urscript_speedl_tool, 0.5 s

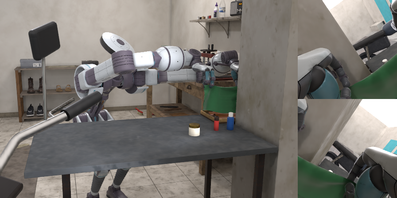R 327 297 1718, 9 91 -41, 23 -42 -88, 0, tips 25 54 132, 27 73 135, 9 55 79. L 516 298 1761, 10 91 -40, -23 42 88, 0, tips 24 -45 133, 29 -64 135, 9 -56 79. Base. Camera 1297, 0 20 98, 100 0 0

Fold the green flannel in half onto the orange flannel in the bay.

speedl(in_tool([0.173, 0.007, 0.000, -0.14, 0.01, -0.01]), a=5) # right
rq_move(255) # right
set_thumb([0.000, 0.000, 0.000]) # right
set_index([0.000, 0.000, 0.000]) # right
set_middle([0.000, 0.000, 0.000]) # right
speedl(in_tool([-0.171, -0.007, 0.003, 0.17, 0.01, -0.01]), a=5) # left
rq_move(255) # left
set_thumb([0.000, 0.000, 0.000]) # left
set_index([0.000, 0.000, 0.000]) # left
set_middle([0.000, 0.000, 0.000]) # left
set_base([0.000, 0.000, 0.000])
